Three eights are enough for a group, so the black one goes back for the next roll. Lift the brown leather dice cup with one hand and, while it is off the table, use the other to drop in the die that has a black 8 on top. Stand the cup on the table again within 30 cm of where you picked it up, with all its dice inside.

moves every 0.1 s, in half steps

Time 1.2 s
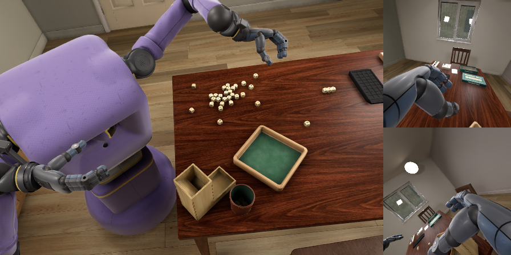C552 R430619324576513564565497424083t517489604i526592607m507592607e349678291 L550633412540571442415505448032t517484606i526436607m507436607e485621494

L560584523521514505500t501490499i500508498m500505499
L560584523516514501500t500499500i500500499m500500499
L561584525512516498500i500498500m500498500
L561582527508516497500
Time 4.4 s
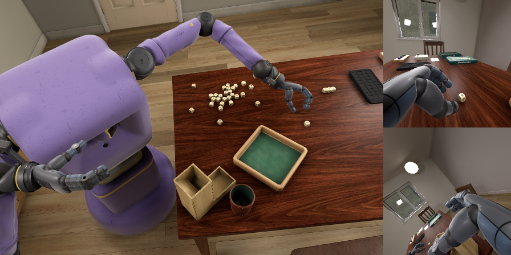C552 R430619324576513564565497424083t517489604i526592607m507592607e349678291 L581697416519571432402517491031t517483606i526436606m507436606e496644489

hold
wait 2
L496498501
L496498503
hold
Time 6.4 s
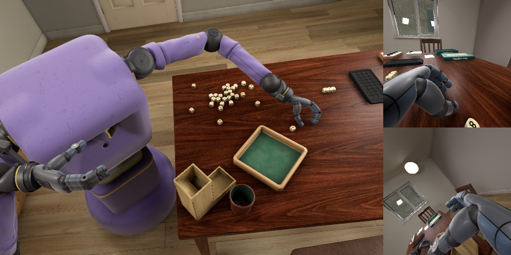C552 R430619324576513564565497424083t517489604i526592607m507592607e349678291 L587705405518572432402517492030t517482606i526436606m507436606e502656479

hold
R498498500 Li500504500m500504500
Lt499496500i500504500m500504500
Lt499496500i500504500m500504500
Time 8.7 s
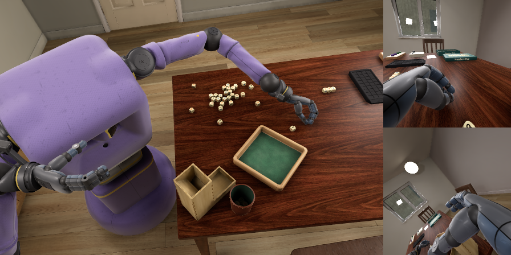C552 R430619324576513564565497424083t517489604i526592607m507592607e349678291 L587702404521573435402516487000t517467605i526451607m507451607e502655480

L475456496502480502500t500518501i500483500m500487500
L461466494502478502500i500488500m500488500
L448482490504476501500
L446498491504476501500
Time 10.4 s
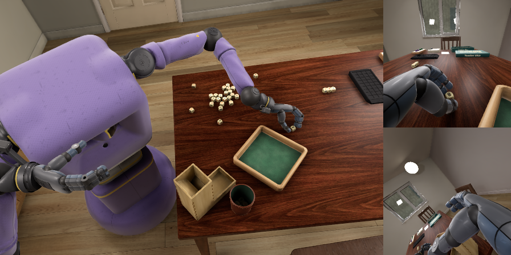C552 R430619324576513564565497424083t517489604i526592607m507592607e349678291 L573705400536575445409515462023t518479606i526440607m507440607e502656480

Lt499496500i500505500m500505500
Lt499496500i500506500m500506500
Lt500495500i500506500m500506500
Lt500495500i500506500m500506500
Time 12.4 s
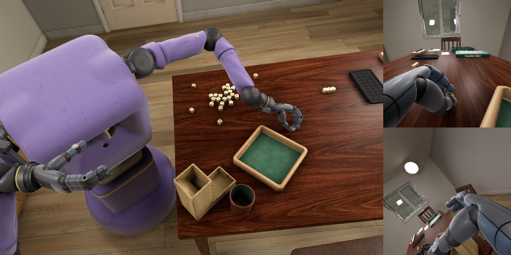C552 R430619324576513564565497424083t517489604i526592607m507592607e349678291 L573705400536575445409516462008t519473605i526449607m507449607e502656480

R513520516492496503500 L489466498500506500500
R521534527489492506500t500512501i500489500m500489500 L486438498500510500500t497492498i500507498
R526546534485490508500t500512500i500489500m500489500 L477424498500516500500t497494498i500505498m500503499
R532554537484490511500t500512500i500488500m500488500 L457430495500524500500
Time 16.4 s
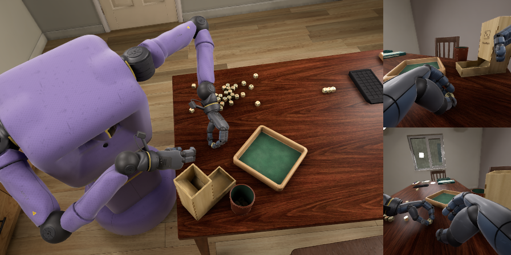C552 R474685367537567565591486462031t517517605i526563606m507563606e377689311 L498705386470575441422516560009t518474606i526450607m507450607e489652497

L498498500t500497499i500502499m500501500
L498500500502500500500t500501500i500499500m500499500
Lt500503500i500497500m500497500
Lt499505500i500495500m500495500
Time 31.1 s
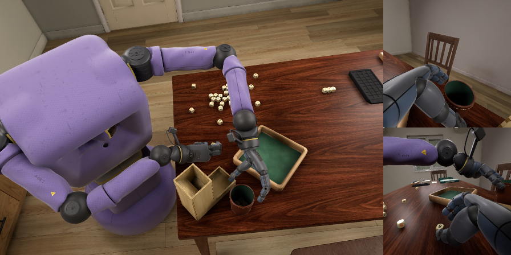C552 R497701382541566563590482460031t517517605i526563606m507563606e394680322 L519689333453564440421500561083t517511604i526408606m507408606e512655449

R515518518e514506526 L478522477
R506516511e507508517 L483516482
R502512510e504506514 L486512486
Re503504508 L491504493
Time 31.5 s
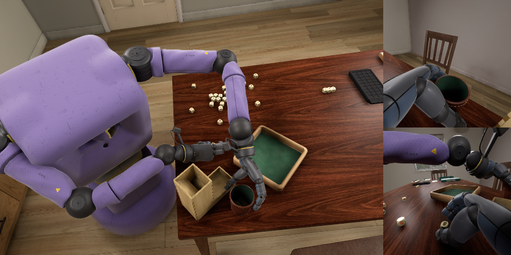C552 R498704385541566563590482460031t518517605i526563606m507563606e395682326 L516693329453564439421500561083t517511604i526408606m507408606e512657445

hold
hold
Rt499504500i500496500m500496500 Lt500491502i500505500m500505500
Lt500488502
Rt499504500i500496500m500496500 L498498500i500505500m500505500
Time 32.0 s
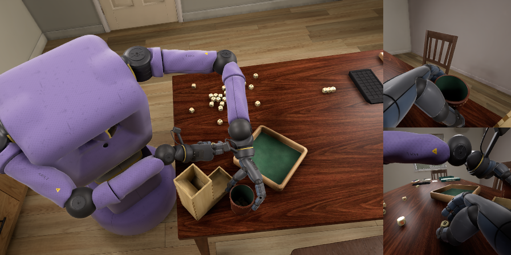C552 R498705385541566563590482460024t518520605i526560606m507560606e395682326 L516693329453564439421500561075t517502605i526412606m507412606e512658445

R498498500t499504500i500496500m500496500 Lt500493500i500505500m500505500
Ri500496500m500496500 Lt500495500i500505500m500505500
Rt499503500i500496500m500496500 Lt500495500i500505500m500505500
Rt499503500i500496500m500496500 Lt500499500i500501500m500505500
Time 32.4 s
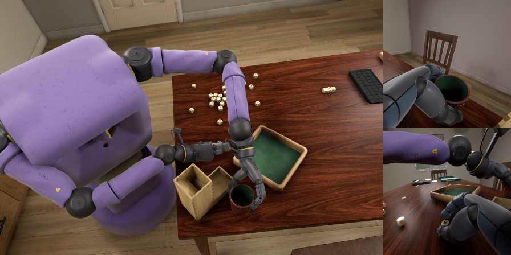C552 R498705384541566563590482460017t517523605i526556606m507556606e395682326 L516693329453564439421500561066t517498605i526416606m507416606e512658445

Rt499503500i500496500m500496500 L496496501m500505500
Rt500504500i500495500m500495500 Li500499500m500506500
Rt500504500i500495500m500495500
Rt500499500i500495500m500500499 Lt500499500
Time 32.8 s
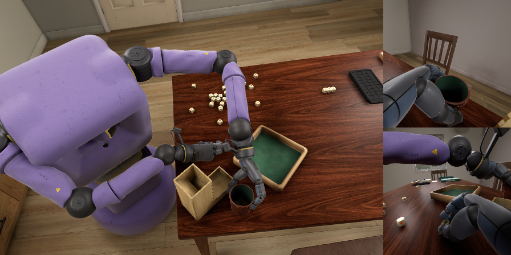C552 R499704384541566563590482460012t517526606i526553607m507553607e395682326 L516693329453564439421500561067t517499605i526417606m507417606e512658445

Ri500494500m500501500
Lt500497500i500502500m500501500
Lt500493501i500504501m500503501
Ri500494499 Lt501489501i500507501m500504501
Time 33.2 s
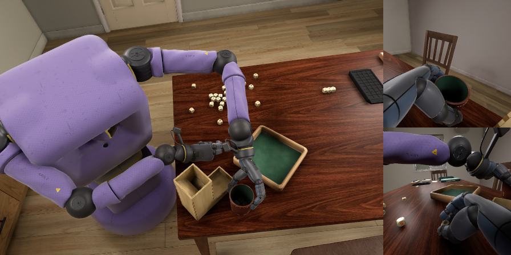C552 R499704384541565563590481460013t517524606i526552607m507552607e395682326 L516693329453564439421500561066t516499605i526417606m507417606e512658445

Ri500493499 Lt501488500i500508500m500505500
Lt501489500i500508500
Ri500495499
Rt500505499i500496498m500497499 Lm500504500
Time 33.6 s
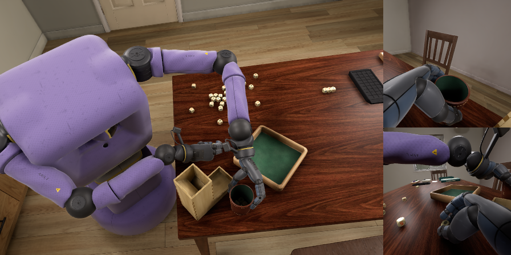C552 R499704384541565563590481460013t517524606i526552607m507552607e395682326 L516693329453564439421500561063t517497605i526418606m507418606e512658445

Rt501509498i500494497m500496498
Rt501511497i500492496m500495498
Ri500492497
Rt499509498
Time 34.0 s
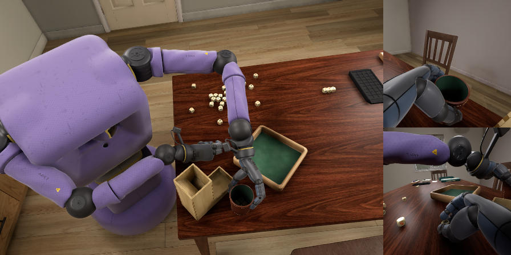C552 R499704384541565563590481460009t519527605i526551606m507551606e395682326 L516693329453564439421500561063t517497605i526418606m507418606e512658445

Rt498508498
hold
hold
R496484501 L496484501
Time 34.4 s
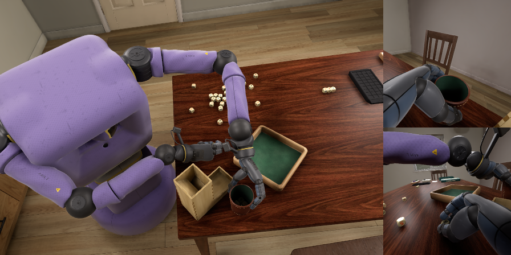C552 R499704384541565563590481460009t519527605i526551606m507551606e395682326 L516693329453564439421500561063t517497605i526418606m507418606e512658445

R496466501 L496468503
R487440494500502500500t497507498i500494498m500497499 L496450503
R477426483500506502500t497504499i500497499m500498500e500448462 L495436507500500500500
R468416475501508504500t497503499m500499500e496426448 L489426520500502500500
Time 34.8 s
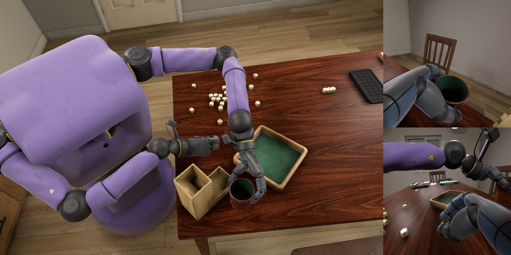C552 R495691382542566562589483458009t518526605i526551607m507551607e396675321 L516682330453564440421500561063t516497605i526418606m507418606e512654446

R461410470503510506500t497503499e491418447 L483426535500504500500
R458410468503512506500m500498499e486412450 L474442553500506500500
R460410468503512504500e483402456 L468458566500506500500
R470406466503512504500e482396466 L466472576500506500500
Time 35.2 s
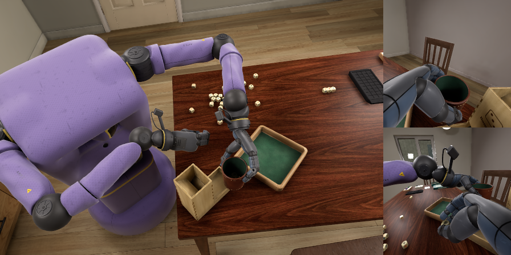C552 R487672375545566560585487450010t517525605i526551607m507551607e393655310 L510671343451564441423500564063t516497605i526418606m507418606e511649457

R484406464503512506500e482392479 L464482577500508500500
R508412460503512506500e489408496 L463490575500510500500
R528422457503512506500e495422509 L467490570500508500500
R538450457503510504500e503444516 L473490557500506500500
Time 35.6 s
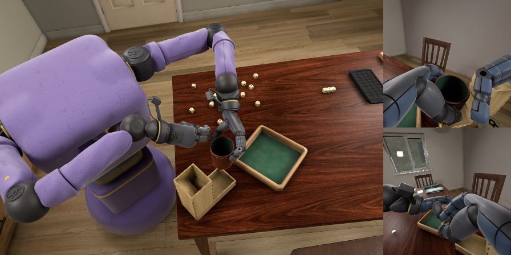C552 R490656367548567557581491443010t517525605i526551607m507551607e390634309 L504669357448564444427500568063t516497605i526418606m507418606e506648473

R538478459500508502500e507474515 L477492544500506500500
R527494469500506502500 L484494529
R515500481 L489496518
R507502491 L493496509
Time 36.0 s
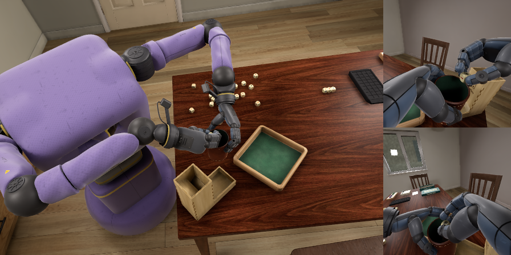C552 R497653360549567556579493439010t517525605i526551607m507551607e392631311 L501669365446564445429500570063t516497605i526418606m507418606e502647480

L496496503500502500500
hold
hold
hold
R496496501
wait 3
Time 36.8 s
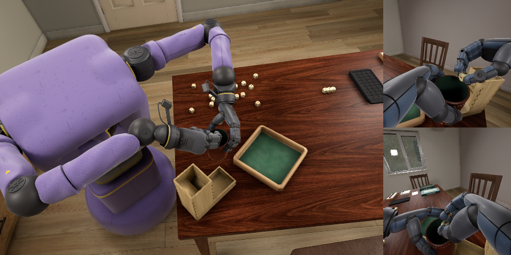C552 R497654360549567556579493439010t517525605i526551607m507551607e392631311 L501668365446564446429500571063t516497605i526418606m507418606e502647480

R508506509
R517516516
R517518516 L498498500
R510510511t499504499i500498499m500499500
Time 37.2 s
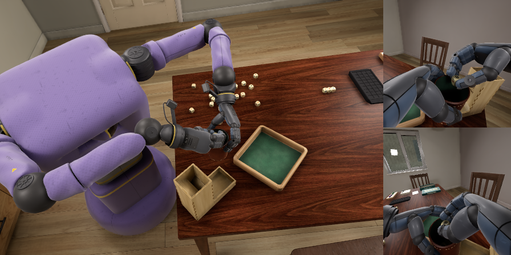C552 R500657362549567556579493439010t517525605i526551607m507551607e395633314 L501669365446564446429500571063t516497605i526418606m507418606e502647480

R503504506t500501500i500499500m500499500
R498502502t500499500i500501500m500501500
Rt500497500i500503500m500503500
R496496501t500495500i500505500m500505500
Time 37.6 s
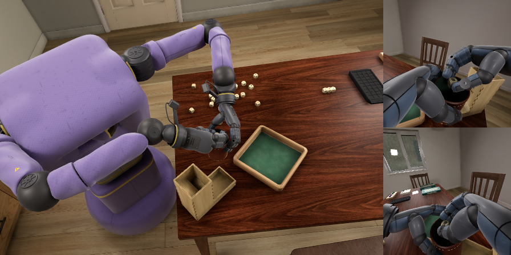C552 R501658363549567555579493439013t517523606i526552607m507552607e395634315 L501669365446564446429500571063t516497605i526418606m507418606e502647480

R496492501t500491500i500511500m500512500
R496488499t500495500m500510500
R487476494t500498500m500506500
R472460488t500499500i500504500m500504500 L497496496
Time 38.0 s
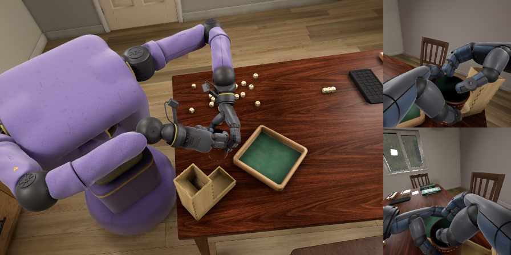C552 R500655362549567556579493439030t517517606i526562607m507562607e395632314 L501669365446564446429500571063t516497605i526418606m507418606e502647480

R448456476t500488500i500513500m500513500 L505498481500498500500
R428460467 L516502461500494500500
R426470465 L529506439500492500500
R435476472 L536508423500492500500
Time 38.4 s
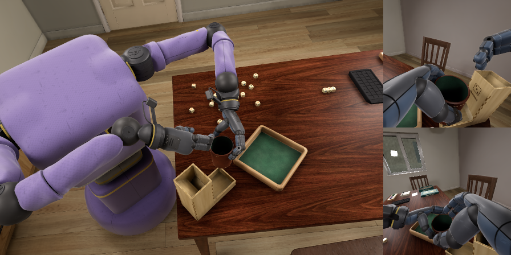C552 R489648357549567555579492439050t517508606i526573607m507573607e384628304 L504670359447564444427500569063t516497605i526418606m507418606e506648472

R454484479 L541510414500492500500
R472490488 L541514412500490498500
R485494496 L537528417500490498500e520510410
L530544424500490500500
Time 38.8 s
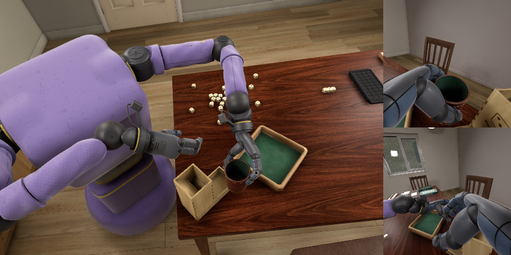C552 R480645353549567555579493439054t517505606i526575607m507575607e378627300 L514675337451564441423500563063t516497605i526418606m507418606e512651454

L518558448
L502568473t502489500
L494558491500498498500
L493540495
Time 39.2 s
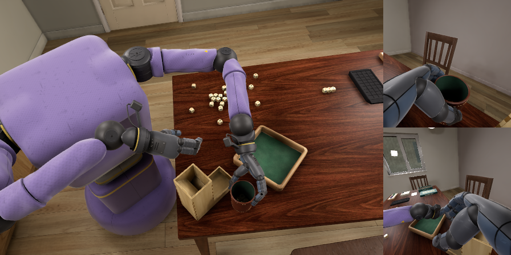C552 R480645353549567555579493439054t517505606i526575607m507575607e378627300 L517689330453564440421500561063t517497605i526418606m507418606e512656445

L496526499
R496498501 L496516499t501492500i500506500m500503500
L496506501t500497500i500502500m500501500
L496500501t500501500i500499500m500499500
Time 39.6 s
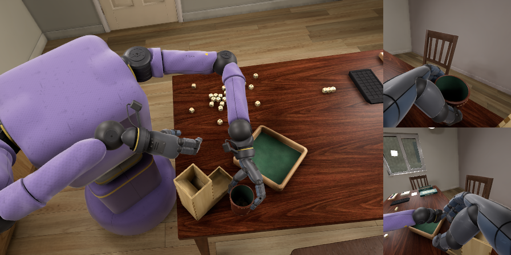C552 R480645353549567555579493439054t517505606i526575607m507575607e378627300 L516693329453564439421500561064t517497605i526418606m507418606e512658445

Lt500503500i500497500m500497500
Lt500505500i500495500m500495500
Lt500512499i500490500m500491500
Lt500511499
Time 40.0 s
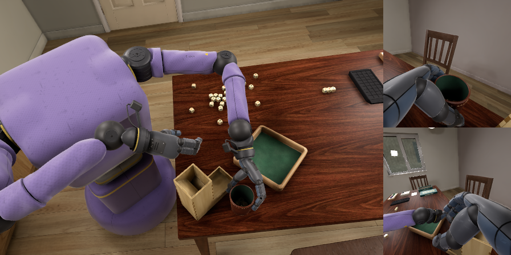C552 R480645353549567555579493439054t517505606i526575607m507575607e378627300 L516694329454565439421500561080t517506605i526411607m507411607e512658445

Li500495500
Lm500499500
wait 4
L498496502
L503488508
L509478517
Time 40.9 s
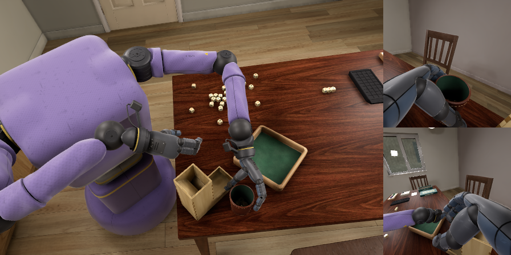C552 R480645353549567555579493439054t517505606i526575607m507575607e378627300 L517693330454565439421500561083t517511604i526408607m507408607e512658445

L517466528
L524456537
L527440540
L525432541
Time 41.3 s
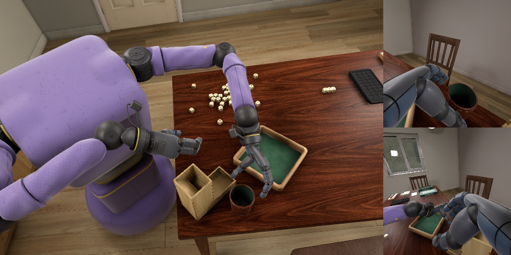C552 R480645353549567555579493439054t517505606i526575607m507575607e378627300 L522684337454565439420500561083t517511604i526408607m507408607e512654452

L517436532
L514446522
L508464515e499486506
L504476510
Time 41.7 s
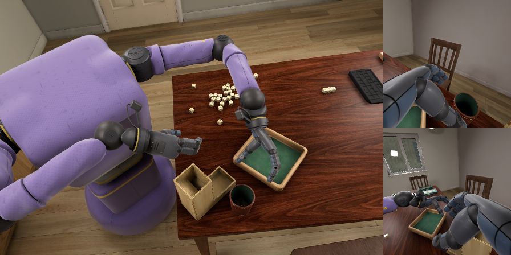C552 R480645353549567555579493439054t517505606i526575607m507575607e378627300 L526673342454565439421500561083t517511604i526408607m507408607e511650457

L499486504
L498494500
hold
hold
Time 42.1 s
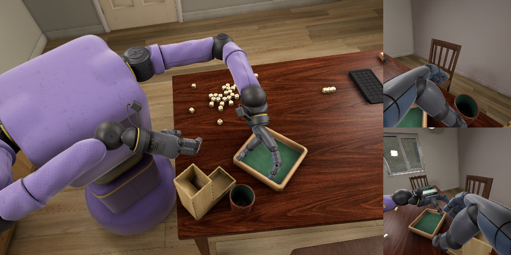C552 R480645353549567555579493439054t517505606i526575607m507575607e378627300 L527671343454565439421500561083t517511604i526408607m507408607e511649457

hold
hold
hold
hold
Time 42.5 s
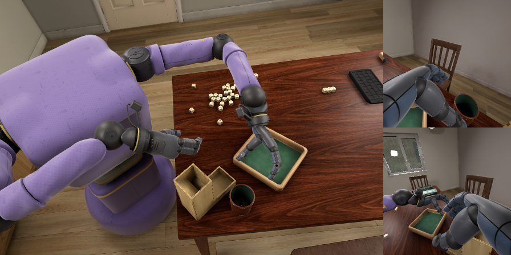C552 R480645353549567555579493439054t517505606i526575607m507575607e378627300 L527672343454565439421500561083t517511604i526408607m507408607e511649457

hold
hold
hold
hold
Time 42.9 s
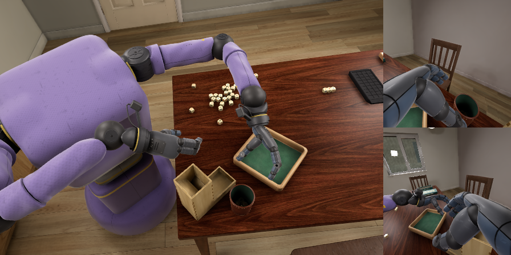C552 R480645353549567555579493439054t517505606i526575607m507575607e378627300 L527672343454565439421500561083t517511604i526408607m507408607e511649457

done
